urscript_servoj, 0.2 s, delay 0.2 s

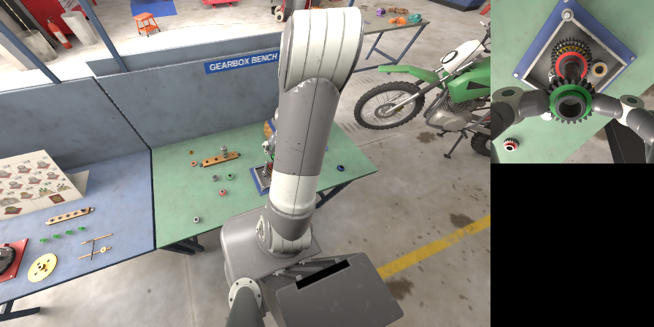R joints 14 21 -13 130 0 35 101, 419 -181 176, 0 0 -100, -82 -58 0, 39, tips 0 -34 157, 30 95 176, 0 28 159, -30 95 176. Torso joints 918. Base. Head -19 58. Camera 6 134 893, 51 -17 -84, -33 -95 0
servoj([0.2506, 0.3590, -0.2355, 2.2659, -0.0020, 0.6141, 1.7654])
rq_move(190)
set_thumb([0.000, -0.034, 0.157])
set_index([0.030, 0.095, 0.176])
set_middle([0.000, 0.028, 0.159])
set_ring([-0.030, 0.095, 0.176])
set_torso([0.918])
set_base([0.000, 0.000, 0.0000])
set_head([-0.3318, 1.0048])

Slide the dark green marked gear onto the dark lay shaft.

servoj([0.2770, 0.3909, -0.2175, 2.2653, 0.0363, 0.5808, 1.7392])
rq_move(214)
set_thumb([0.000, -0.020, 0.152])
set_middle([0.000, 0.008, 0.150])
set_base([0.000, 0.000, -0.0002])
set_head([-0.3301, 1.0047])
